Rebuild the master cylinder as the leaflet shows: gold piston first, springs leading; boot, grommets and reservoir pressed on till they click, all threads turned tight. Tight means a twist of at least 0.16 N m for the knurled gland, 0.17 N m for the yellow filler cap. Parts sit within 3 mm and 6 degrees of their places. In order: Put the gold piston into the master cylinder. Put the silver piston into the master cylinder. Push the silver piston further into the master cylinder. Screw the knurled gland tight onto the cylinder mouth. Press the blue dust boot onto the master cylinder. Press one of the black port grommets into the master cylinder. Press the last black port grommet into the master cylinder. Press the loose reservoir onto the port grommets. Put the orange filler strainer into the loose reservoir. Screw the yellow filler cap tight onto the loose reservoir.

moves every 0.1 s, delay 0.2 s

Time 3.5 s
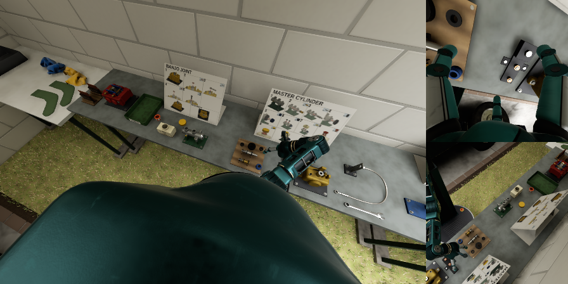C561 R589684324508600502587494451148t500416653i573542653m427542653e546629275

hold
R500493500501502498500t500506500i495497500m505497500
R499482500503505496500t500512500i490494500m510494500
R495480498505501491500t500511500i490494500m510494500
R489487497506492484500t500509500i491495500m509495500
R485493496506485479500t500506500i491495500m509495500
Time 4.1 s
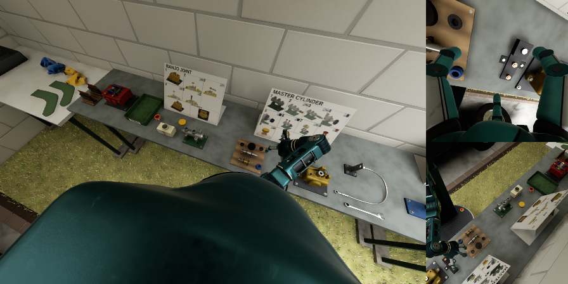C561 R588678323516599506585490448130t500427653i563537653m437537653e542632272

R484495496506481477500t500505500i491495500m509495500
R485496496506479477500t500505500i491495500m509495500
R485497496505478478500t500507500i491495500m509495500
R486497496502477479500t500508500i490494500m510494500
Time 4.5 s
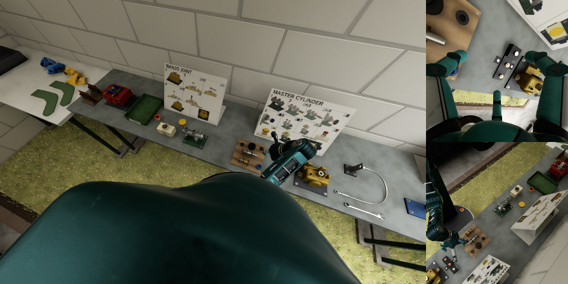C561 R583675322542588523588466468109t500434653i553530653m447530653e527642264

R486497496500476480500t500508500i490494500m510494500
R486498496498476481500t500508500i490494500m510494500
R486499496496475482500t500508500i490494500m510494500
R486499497494474483500t500508500i489494500m511494500
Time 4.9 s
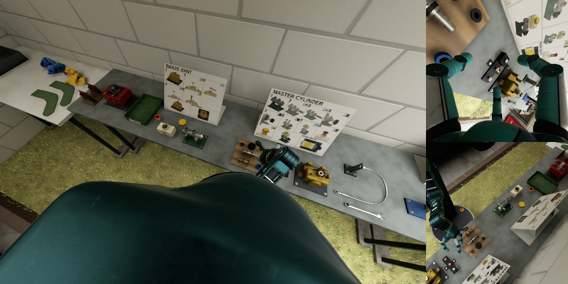C561 R577674321555572542580440498084t500444653i541524653m459524653e515646255

R487499497492474484500t500510500i489494500m511494500
R487499497491474484500t500512500i489494500m511493500
R487499496491474485500t500512500i490494500m510494500
R488499496490474486500t500513499i495497499m505497499
